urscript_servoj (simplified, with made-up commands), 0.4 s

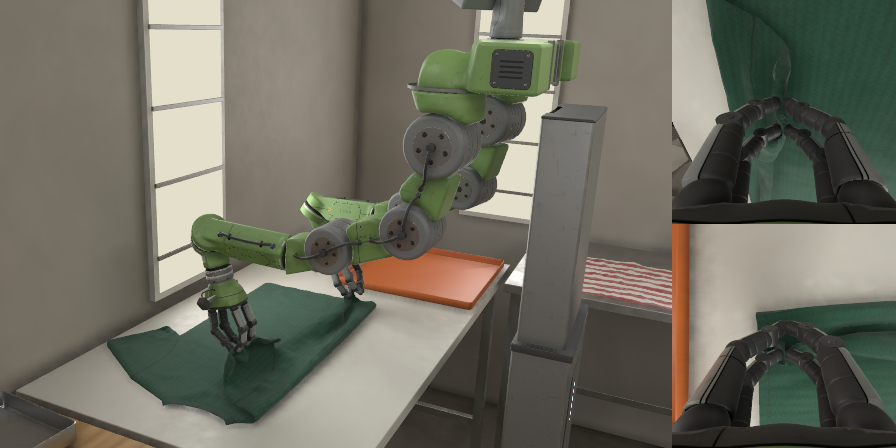R joints 12 16 34 37 110 152 13, 448 -302 58, -49 0 -87, 0 100 0, 0, tips 18 -2 147, 18 7 149, -18 8 146, -18 -8 147. L joints -2 15 41 35 129 136 -49, 524 178 82, -27 0 -96, 96 0 -27, 0, tips 18 5 147, 18 -11 147, -18 -9 147, -18 6 147. Torso joints 795. Base. Camera -254 1373 779, 40 -87 -28, -90 -42 3
right: servoj([0.2133, 0.2766, 0.5861, 0.6373, 1.9220, 2.6560, 0.2281])
right: rq_move(255)
right: set_thumb([0.018, -0.002, 0.147])
right: set_index([0.018, 0.007, 0.149])
right: set_middle([-0.018, 0.008, 0.146])
right: set_ring([-0.018, -0.008, 0.147])
left: servoj([-0.0389, 0.2687, 0.7128, 0.6101, 2.2554, 2.3779, -0.8590])
left: rq_move(255)
left: set_thumb([0.018, 0.005, 0.147])
left: set_index([0.018, -0.011, 0.147])
left: set_middle([-0.018, -0.009, 0.147])
left: set_ring([-0.018, 0.006, 0.147])
set_torso([0.795])
set_base([0.000, 0.000, 0.0000])

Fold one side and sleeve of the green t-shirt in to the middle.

right: servoj([0.2028, 0.4287, 0.5152, 0.4264, 2.0576, 2.4801, 0.3903])
right: rq_move(254)
right: set_thumb([0.018, 0.032, 0.121])
right: set_index([0.018, -0.042, 0.107])
right: set_middle([-0.018, -0.036, 0.111])
right: set_ring([-0.018, 0.037, 0.110])
left: servoj([-0.0392, 0.4688, 0.4523, 0.5633, 2.3455, 2.2431, -0.7682])
left: set_thumb([0.018, -0.029, 0.123])
left: set_index([0.018, 0.036, 0.111])
left: set_middle([-0.018, 0.037, 0.110])
left: set_ring([-0.018, -0.039, 0.109])
set_torso([0.791])
set_base([0.000, 0.000, -0.0001])
